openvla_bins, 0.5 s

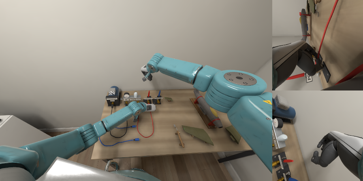R 83 -90 651, 27 52 81, -51 -64 57, 8, tips 18 31 106, 18 63 108, 6 44 74. L 108 130 729, 6 4 100, -100 1 6, 0, tips 19 -37 105, 19 -53 107, 7 -45 63. Base. Head 12 44. Camera 640, 0 -72 -69

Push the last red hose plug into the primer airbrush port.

128 128 128 128 128 128 19 128 128 128 128 128 128 128 128 128 127 124 132 128 135 136 0 128 128 128 128 128 128 128 128 128 128 128 128 128 128
